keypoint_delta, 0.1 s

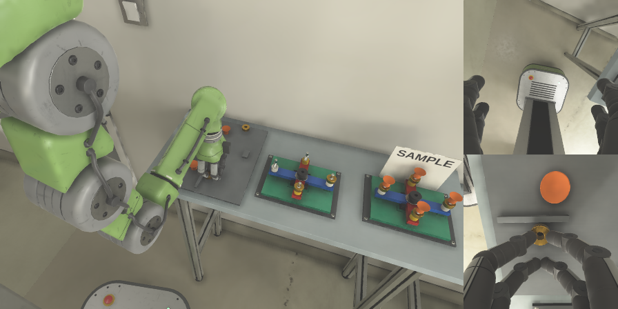R -52 684 551, 0 100 -1, 32 0 95, 10, tips 19 -12 148, 18 14 148, -18 6 148, -18 -7 147. L -433 552 645, 0 100 0, 100 0 2, 126, tips 18 74 147, 18 -74 147, -18 -74 147, -18 74 147. Base. Camera 721, 0 74 67, 100 0 0

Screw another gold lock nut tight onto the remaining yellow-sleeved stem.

R500503500504500509498500490t500503497i500494497m500495496r500504496 L501500501
